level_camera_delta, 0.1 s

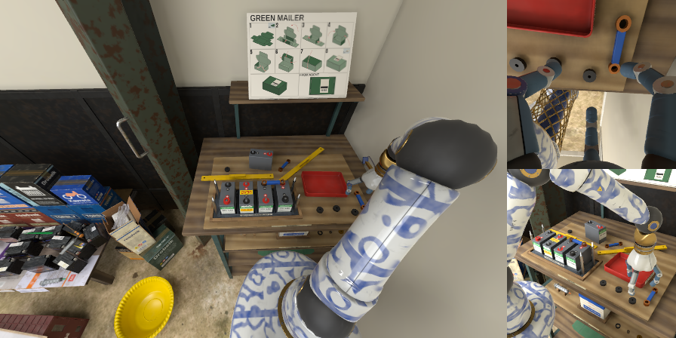R 424 601 398, -3 100 1, 90 3 -43, 83, tips 0 -50 147, 42 24 147, -42 25 147. Base. Camera 1549, 0 74 67, 100 0 0

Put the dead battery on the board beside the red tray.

R440472502502492505533t500482500i516510500m484509500
